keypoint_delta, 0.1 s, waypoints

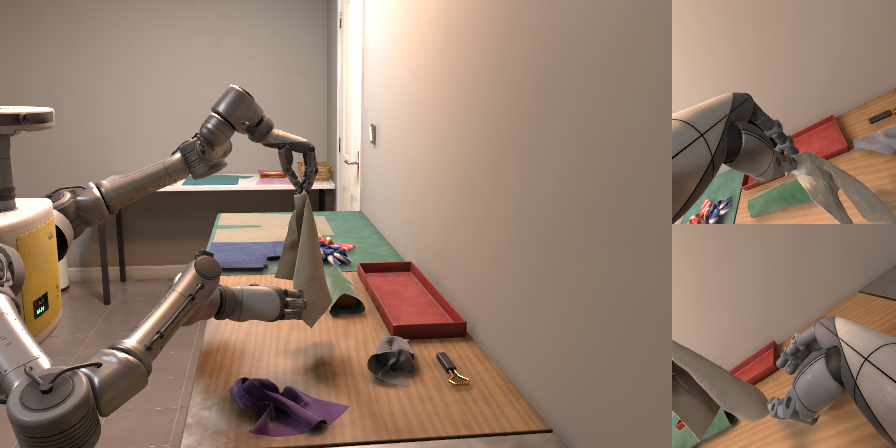R -105 417 1216, 30 31 90, 95 -1 -31, 41, tips 14 22 134, 25 79 135, 7 79 135, -12 79 131. L -72 211 1379, 19 98 7, -93 20 -30, 0, tips 17 -43 134, 26 -55 135, 8 -52 136, -12 -51 132. Base. Camera 571, 0 21 98, 100 -1 0

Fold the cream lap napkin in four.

R492494517513497498504497497t500500500i500500500m500500500r500500500 L503500496500501503498500508t504468484i495517491m498510495r500499500 B500499500
